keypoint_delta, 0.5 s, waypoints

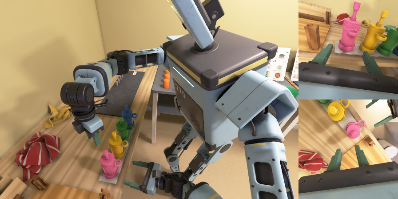R -208 465 354, 0 100 0, 77 0 -64, 36. L -74 647 313, -93 17 31, 32 1 95, 80. Base. Camera 718, 0 61 79, 100 -1 0

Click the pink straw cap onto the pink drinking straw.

done
